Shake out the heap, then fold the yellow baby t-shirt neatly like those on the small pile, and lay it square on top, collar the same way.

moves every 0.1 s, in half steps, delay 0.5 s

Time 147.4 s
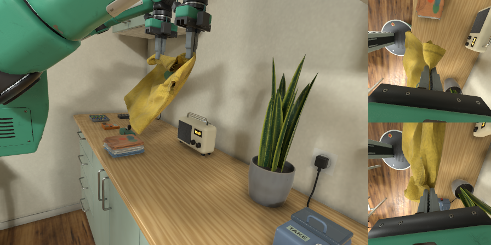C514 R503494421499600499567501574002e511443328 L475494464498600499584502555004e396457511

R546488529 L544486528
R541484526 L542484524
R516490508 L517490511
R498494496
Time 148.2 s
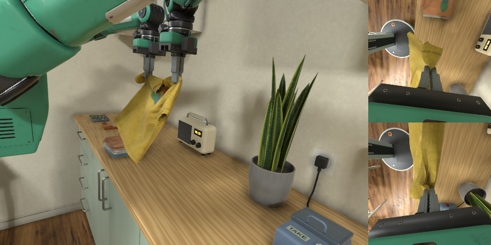C514 R494512415500600499567501574002e514447324 L466512458499600500584501555004e393464516

hold
R497498498
hold
hold
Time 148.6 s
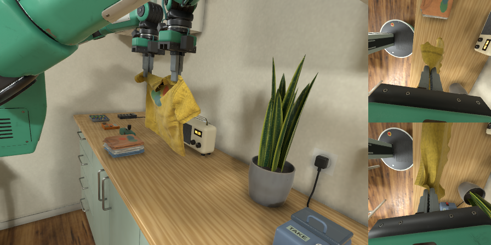C514 R493511414501600500567500575002e514447324 L465511457499600500584501555004e393463516

hold
hold
hold
hold
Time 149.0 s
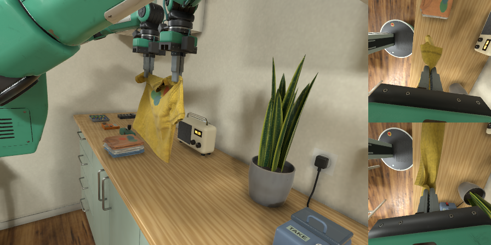C514 R493511414500600499567500575002e514447324 L465512458499600500584501555004e393463516

hold
hold
hold
hold
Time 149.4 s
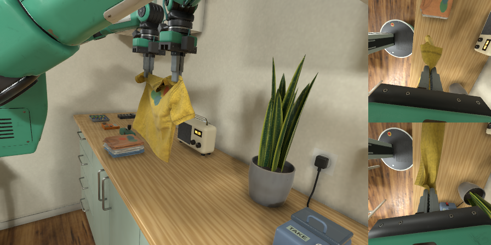C514 R493511415500600499567500575002e514447324 L465512458499600500584501555004e393463516

hold
hold
hold
hold
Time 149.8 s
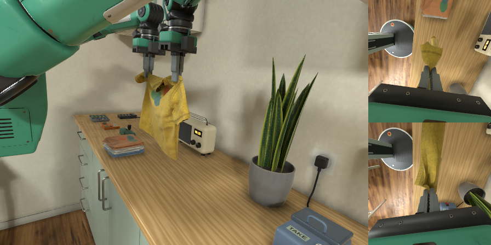C514 R493511414500600499567500575002e514447324 L465512458499600500584501555004e393463516

hold
hold
hold
hold
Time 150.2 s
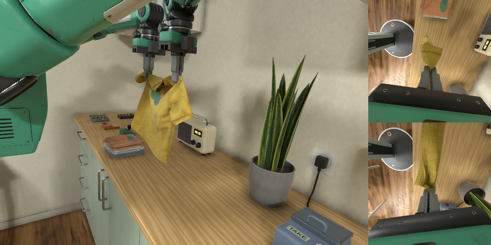C514 R493511414500600499567500575002e514447324 L465512458499600500584501555004e393463516

hold
hold
hold
hold
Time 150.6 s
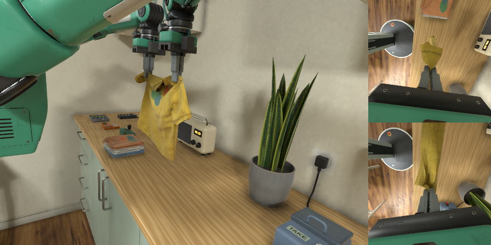C514 R493511414500600499567500575002e514447324 L465512458499600500584501555004e393463516

hold
hold
hold
hold
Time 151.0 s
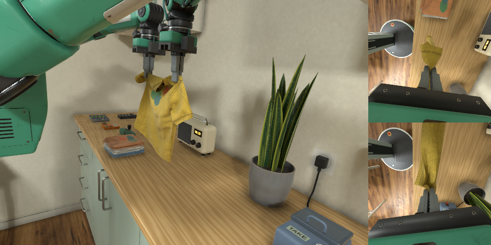C514 R493511414500600499567500575002e514447324 L465512458499600500584501555004e393463516

hold
hold
R500498504502498501500 L494498498501496498500
R502500511502494501500 L490500501501490498500
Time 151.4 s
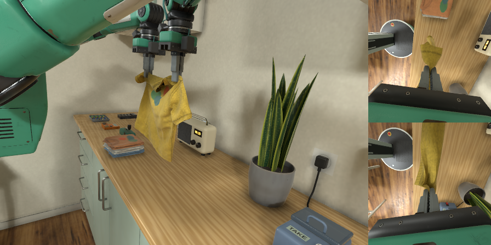C514 R493511414500600499567500575002e514447324 L465512458499600500584501555004e393463516

R503500521503488502500 L485500505502486501500
R505500529505484503500 L480500509502482501500
R508500536510482504500 L477498509503478499500
R509500539510480504500e508514524 L475498510503474499500e479492503
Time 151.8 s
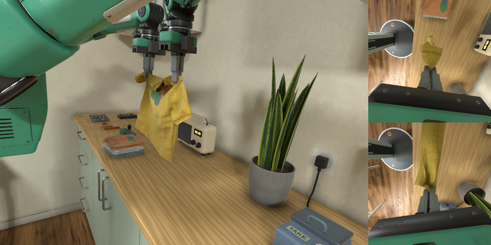C514 R493511415500600500567500575002e514447324 L465512458499600500584501555004e393463516

R508500540510478504500 L475498510503472502500e479490503
R504500543510478504500 L474500507503474502500e482494503
R505500544510478504500 L476502508503474502500e482496503
R507500545509478501500 L476500508502474501500
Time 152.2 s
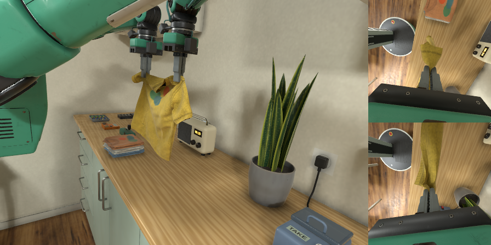C514 R494512420498600502559499580002e515449327 L462512459499600501577500564004e390463516

R504500545509478501500 L477500507502472501500
R502500546509478501500 L478500505504474500500
R502500546511478502500 L481500504504474500500
R503500544511480502500 L481500504504474500500
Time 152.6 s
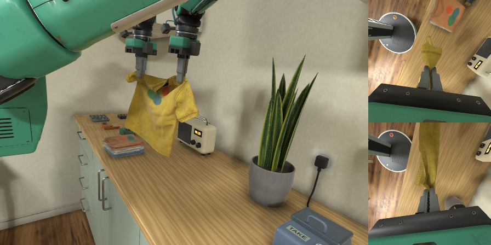C514 R496512429494599509546495589002e517452332 L457512461498600503564499577004e385462517

R502500546512480500500 L482500503504472500500
R500500548512478500500 L483500504503474499500
R499500547510478499500 L483498504503474499500
R498498548510478499500e497516538 L485498502503474499500
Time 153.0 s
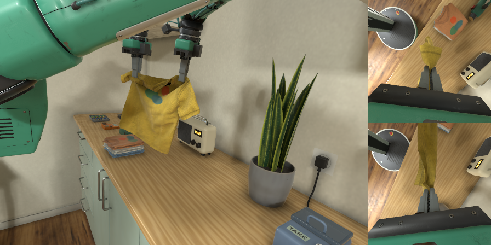C514 R497513439491599513531490594002e518456339 L452513463497600505547497588004e381461518

R495500549512478500500e495514537 L486500503504472500500
R496500547512480500500e496518536 L487500501504474500500
R496500547513480499500 L488500500504474500500
R495498549513480499500 L490500501503474499500e493490496
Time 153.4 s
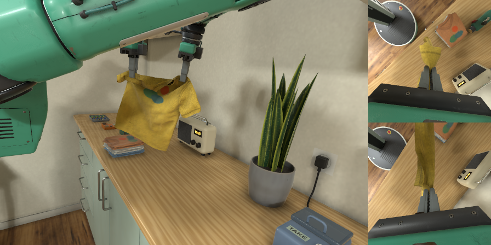C514 R498513450487597519516483597002e519461346 L449513464496600506530495595004e378460518

R491500548513478499500 L492500502503472499500
R490500546511480498500 L492500502506472499500
R489500547511480498500 L493500503506474499500
R489500547513480499500 L494500501506474499500
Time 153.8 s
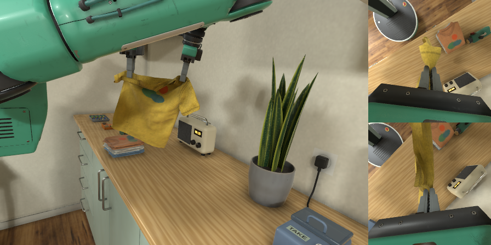C514 R497513460484596524502476597002e518464353 L446513466495600509511492599004e376459518

R489500547514480497500 L496500502503474499500
R489498547514480497500 L497500501504474498500
R487500546514480497500 L497500501506474499500
R484500547514480497500 L497500501506474499500
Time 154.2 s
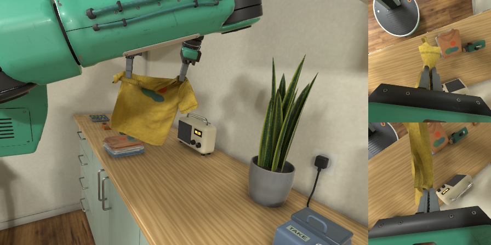C514 R496514471481594529487468594002e517468361 L445514467494599510491489599004e374457517

R483500546514480497500 L499498502506474499500
R484498544514480497500 L501498503504474498500e502490494
R484498540512484496500 L502500504504476498500
R484500533510486495500 L502500501504480498500
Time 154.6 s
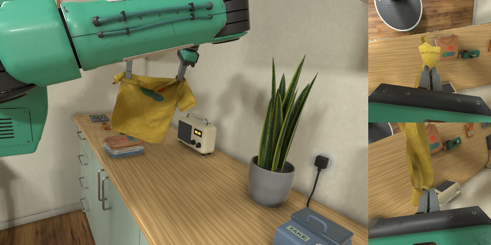C514 R493514482478591534473460588002e514472369 L444514468493599512472487595004e374456517

R487500525509488496500 L502498501503484499500
R492498516508492498500 L501498498503488499500
L501498498
R498498499
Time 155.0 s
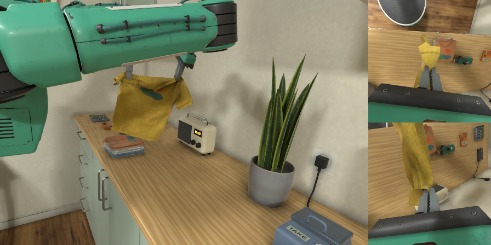C514 R490514492474588539459453578002e511476377 L444514469492599514455484588004e374454516

R498498496
hold
hold
hold
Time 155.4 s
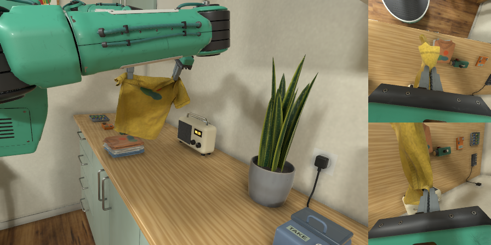C514 R488515498473587542453450573002e508479382 L445515470491599515446483582004e374453515

L499498494
R500496493 L500498493
hold
hold
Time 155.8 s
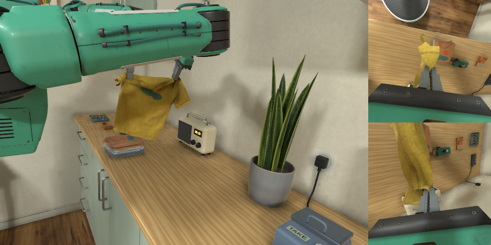C514 R488515498473586542453450573002e508479382 L445515470491598515446483582004e374453515

R499498497500498500500
hold
R499498497500500500500
hold
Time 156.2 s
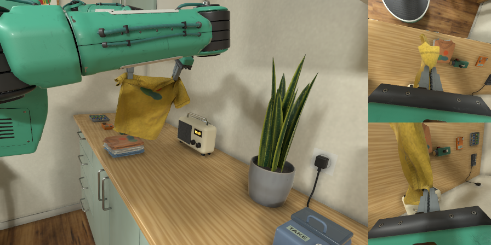C514 R488515498473586542453450573002e508479382 L445515470491598515446483582004e374453515

hold
hold
hold
hold
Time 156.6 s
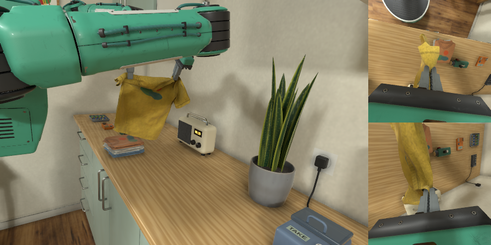C514 R488515498472587542452450572002e508479382 L445515470491598515446483582004e374453515

hold
R498498496
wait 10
R499504497 L499510497
R500514496 L499524497
R500524493e504508498 L500540496
R502532489 L500552496
R505538484500498500500 L502560494
R508546479 L501566491e525522506
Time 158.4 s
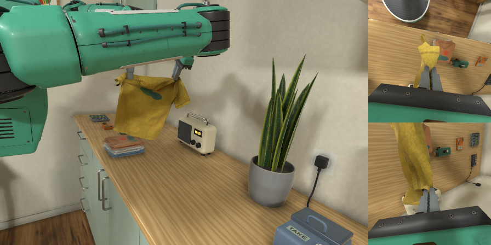C514 R488515498473587542453450573002e508479382 L445515469491599515446483582004e374453515

R512548477 L503564488e529518502
R514550474498500499500 L508558484500500500500
R520548465497500498500 L514552474501500503500
R524550458495500497500 L520550465
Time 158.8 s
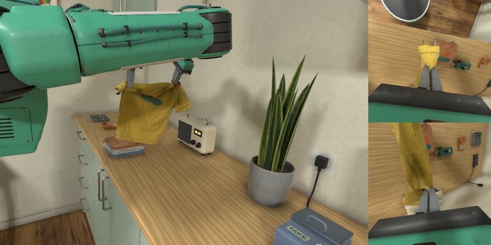C514 R488521497473587542453450572002e509480381 L445524469491598515446483582004e376456516

R531550451495500497500 L526548455502500501500
R532550447495500497500 L529546450504500500500
R533550445495500497500 L531544448e581510469
R533550445493500496500 L531544448e575510467
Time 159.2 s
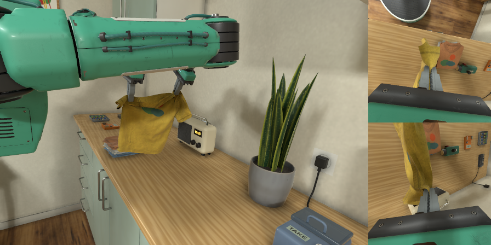C514 R491531492473587541452451573002e513485377 L447538467490598515446482582004e382460517

R531548448494500494500 L528544452e569518470
R529550450494500494500 L526544455500498500500e565524473
R528548452495500497500 L524544458e563532471
R530548453495500497500 L527544458500500500500e560534472
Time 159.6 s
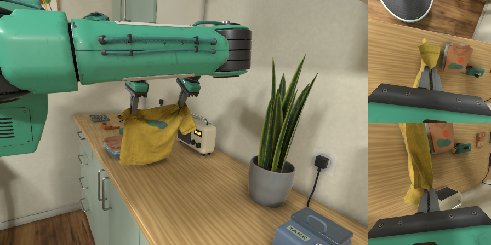C514 R497543483475589538451455575002e518490370 L453548459489598517447480582004e397463514

R530548453493500496500 L527544458e557532470
R528548452493500496500 L525546457e555534469
R528546452493500496500 L525544457e552534467
R528546452493500496500 L525544457e550534466
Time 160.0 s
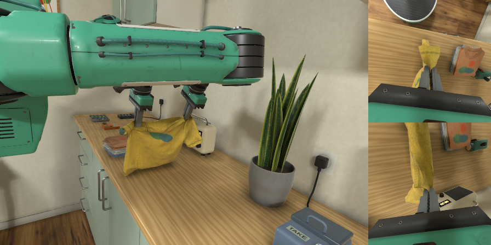C514 R504553472478591534450459576002e522493361 L459558449488598517446479582004e412466507

R530546453493500496500 L525544457e549534465
R528546452493500496500 L525542457
R528548452493500496500 L526542455
R529544454494500494500 L525540457
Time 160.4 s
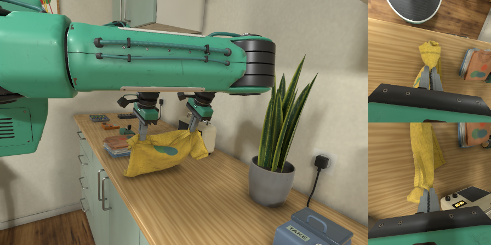C514 R510564462480593530449464578002e525497354 L465568440488598517446479582004e424472501

R527540458496500495500 L523536460
R522534462495500497500 L520532465
R517524470495500497500 L514524474
R510516480 L509516482
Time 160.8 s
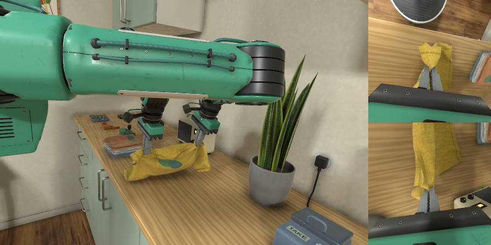C514 R517574452482595525448469580002e527500348 L471578431488598517446479582004e434479493

R504508490 L503508492
hold
R497498501 L497498501
hold
